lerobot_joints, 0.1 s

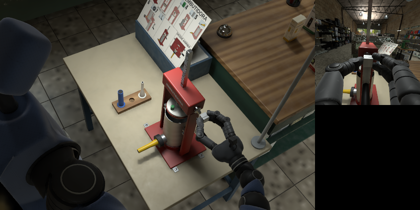R joints 73 86 -93 126 4 39 162, 591 -232 388, 18 98 -1, 98 -18 1, 19, tips 0 -20 176, 15 21 178, -15 21 178. Torso joints 694. Base. Camera 0 -582 1387, 41 41 -81, 76 -64 5
{"j1.pos": 72.6, "j2.pos": 85.8, "j3.pos": -92.7, "j4.pos": 126.1, "j5.pos": 3.9, "j6.pos": 39.5, "j7.pos": 162.0, "grip.pos": 13, "thumb_x.pos": 0.0, "thumb_y.pos": -20.3, "thumb_z.pos": 175.8, "index_x.pos": 15.2, "index_y.pos": 21.3, "index_z.pos": 177.5, "middle_x.pos": -15.2, "middle_y.pos": 21.3, "middle_z.pos": 177.8, "t1.pos": 694.2, "forward.pos": 0.0, "left.pos": 0.0, "turn_left.pos": 0.0}

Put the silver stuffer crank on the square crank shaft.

{"j1.pos": 72.6, "j2.pos": 85.5, "j3.pos": -92.6, "j4.pos": 126.1, "j5.pos": 3.8, "j6.pos": 39.1, "j7.pos": 161.7, "grip.pos": 3, "thumb_x.pos": 0.0, "thumb_y.pos": 8.4, "thumb_z.pos": 161.6, "index_x.pos": 15.2, "index_y.pos": -1.2, "index_z.pos": 168.9, "middle_x.pos": -15.2, "middle_y.pos": -2.2, "middle_z.pos": 168.1, "t1.pos": 694.2, "forward.pos": 0.0, "left.pos": 0.0, "turn_left.pos": 0.0}
